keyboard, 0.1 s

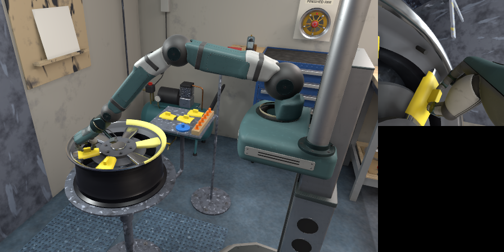R -414 641 1001, -15 88 46, -94 1 -34, 14, tips 15 26 124, 15 65 125, 7 45 63. Base. Camera 698, 1 46 89, 100 -2 0

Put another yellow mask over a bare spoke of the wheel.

> x14 thumb 0 -6 1 index -1 6 1
